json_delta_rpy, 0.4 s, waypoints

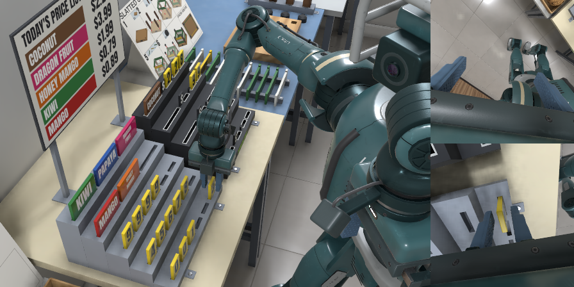R 319 -295 59, 0 0 -100, -86 51 0, 28. L 269 318 543, 0 0 -100, 0 -100 0, 110. Base. Camera 516 598 1025, -17 -73 -67, -98 21 1

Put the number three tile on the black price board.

{"right": {"position": {"x": -0.1, "y": 0.1, "z": -0.1}, "grip": 0.00}, "base": {"forward": -0.1, "left": 0.0, "turn_left": 0.0}}
